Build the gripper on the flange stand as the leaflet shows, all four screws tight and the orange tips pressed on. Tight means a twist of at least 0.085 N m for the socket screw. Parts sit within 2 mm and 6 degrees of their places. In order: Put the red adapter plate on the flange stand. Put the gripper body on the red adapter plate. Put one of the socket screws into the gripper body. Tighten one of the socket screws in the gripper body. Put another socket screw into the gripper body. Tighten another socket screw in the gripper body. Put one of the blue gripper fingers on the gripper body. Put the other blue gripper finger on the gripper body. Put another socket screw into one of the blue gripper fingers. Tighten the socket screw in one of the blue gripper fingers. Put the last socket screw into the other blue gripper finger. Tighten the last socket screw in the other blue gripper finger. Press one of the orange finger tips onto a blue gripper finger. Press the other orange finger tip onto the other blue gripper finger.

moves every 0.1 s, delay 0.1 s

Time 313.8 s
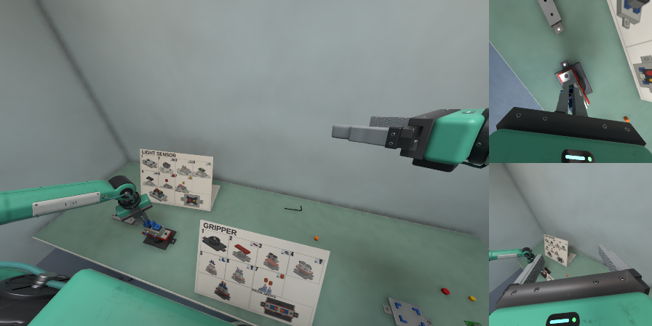C539 R547530316448531580585510551110e637582275 L388661347500600500579500562008e344561279 E515540

L499499497500453500505
L499499495501443500500
L500498495501443501500
L500498495500442501500
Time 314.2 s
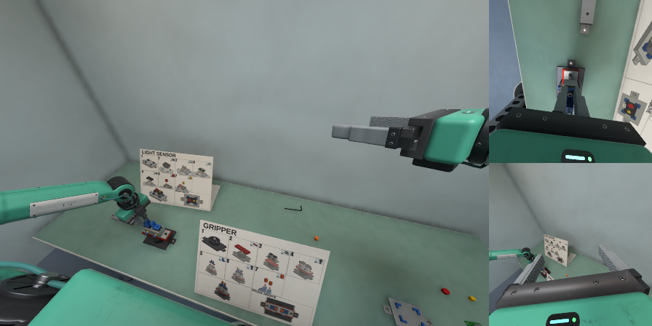C540 R547530316448531580585510551110e637582275 L387661346500600501527499596013e344560278 E515540

L500499496500445500500
L501499497500465500500
L501499498500487500500
hold
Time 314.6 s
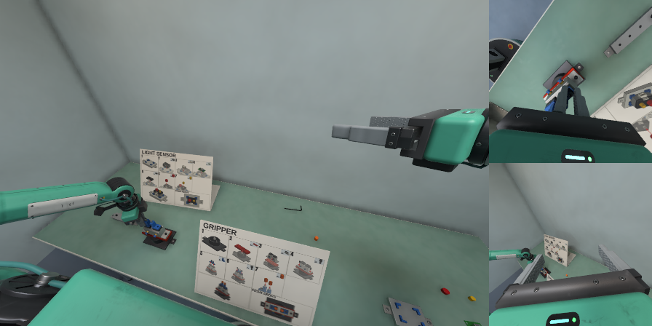C539 R547530316448531580585510551110e637582275 L388661345499600500466499594013e344559278 E515540

hold
L500499500500524500487
L500499501500547500500
L501499502500557500500
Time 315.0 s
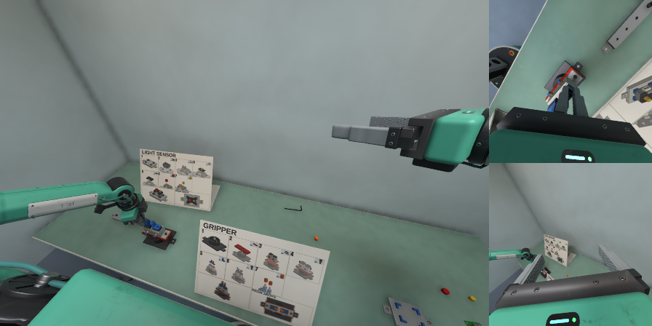C539 R547530316448531580585510551110e637582275 L387661346500600500487499599008e344559278 E515540

L502499502500557500500
L503499502500558500500
L503498501500554500500
L503498500500535500500
